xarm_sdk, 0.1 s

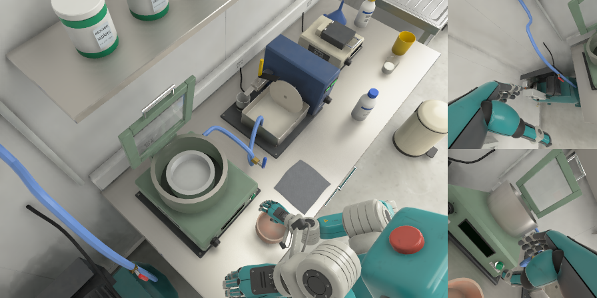R 194 -268 202, 28 -27 -92, 66 -64 39, 39, tips 10 6 82, 14 55 83, 3 56 83, -8 56 80, -18 58 72. L 299 -36 662, 0 0 -100, -100 0 0, 63, tips 10 8 81, 14 -69 82, 3 -70 83, -8 -70 80, -19 -69 68. Camera 347 14 1209, -3 -46 -89, -100 5 0
right.set_servo_cartesian([194.4, -268.4, 202.5, 157.3, 0.0, 45.7])
right.set_gripper_position(528)
right.move_thumb(9.8, 6.2, 82.2)
right.move_index(13.8, 55.4, 83.1)
right.move_middle(2.9, 55.7, 82.9)
right.move_ring(-8.4, 55.8, 80.4)
right.move_little(-18.0, 57.6, 71.6)
left.set_servo_cartesian([298.8, -35.6, 661.7, 179.8, 0.1, -89.9])
left.set_gripper_position(850)
left.move_thumb(9.9, 7.6, 81.3)
left.move_index(13.9, -69.4, 82.1)
left.move_middle(2.6, -69.7, 82.7)
left.move_ring(-8.3, -70.2, 80.2)
left.move_little(-18.6, -68.7, 67.6)

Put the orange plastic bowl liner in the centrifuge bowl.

right.set_servo_cartesian([165.0, -247.0, 161.6, 162.5, 0.1, 45.2])
right.set_gripper_position(530)
right.move_thumb(9.9, 6.3, 82.2)
right.move_index(13.8, 55.5, 83.1)
right.move_middle(3.0, 55.8, 82.9)
right.move_ring(-7.7, 55.6, 80.1)
left.set_servo_cartesian([298.8, -35.7, 662.0, 179.9, 0.1, -89.8])
